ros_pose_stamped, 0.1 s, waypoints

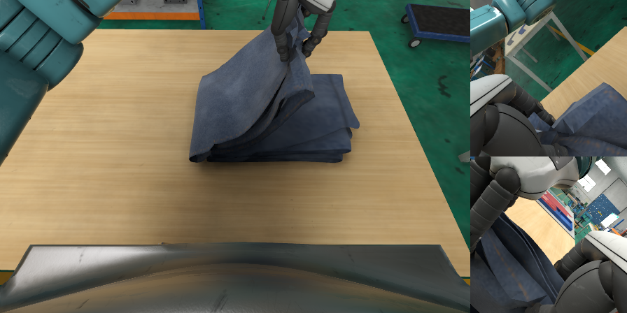R 571 -102 245, 0 29 -96, -2 96 29, 8, tips 17 24 124, 21 47 125, 7 46 125. L 464 -104 239, 0 -8 -100, -1 100 -8, 10, tips 14 -30 124, 20 -55 126, 3 -55 126. Base. Head 0 63. Camera 152 0 470, 45 0 -89, 0 -100 0
right_pose: {position: {x: 0.5715, y: -0.1018, z: 0.2451}, orientation: {x: -0.009, y: 0.989, z: 0.146, w: 0.002}}
right_gripper: {position: 0.0077}
right_thumb: {thumb_x: 0.0166, thumb_y: 0.0241, thumb_z: 0.1243}
right_index: {index_x: 0.0211, index_y: 0.0474, index_z: 0.1247}
right_middle: {middle_x: 0.0070, middle_y: 0.0463, middle_z: 0.1249}
left_pose: {position: {x: 0.4641, y: -0.1038, z: 0.2386}, orientation: {x: 0.006, y: -0.999, z: 0.040, w: 0.003}}
left_gripper: {position: 0.0098}
left_thumb: {thumb_x: 0.0138, thumb_y: -0.0302, thumb_z: 0.1244}
left_index: {index_x: 0.0199, index_y: -0.0547, index_z: 0.1259}
left_middle: {middle_x: 0.0027, middle_y: -0.0551, middle_z: 0.1259}
base: {forward: 0.0000, left: 0.0000, turn_left: 0.000}
head: {pan: 0.000, tilt: 1.108}

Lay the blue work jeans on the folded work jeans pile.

right_pose: {position: {x: 0.5706, y: -0.1373, z: 0.2050}, orientation: {x: -0.006, y: 0.993, z: 0.121, w: -0.001}}
right_gripper: {position: 0.0000}
right_thumb: {thumb_x: 0.0184, thumb_y: 0.0536, thumb_z: 0.1149}
right_index: {index_x: 0.0188, index_y: 0.0293, index_z: 0.1153}
right_middle: {middle_x: 0.0047, middle_y: 0.0377, middle_z: 0.1200}
left_pose: {position: {x: 0.4634, y: -0.1398, z: 0.2006}, orientation: {x: 0.008, y: -1.000, z: 0.025, w: -0.001}}
left_gripper: {position: 0.0000}
left_thumb: {thumb_x: 0.0188, thumb_y: -0.0615, thumb_z: 0.1116}
left_index: {index_x: 0.0193, index_y: -0.0353, index_z: 0.1167}
left_middle: {middle_x: 0.0051, middle_y: -0.0442, middle_z: 0.1204}
head: {pan: -0.008, tilt: 1.108}
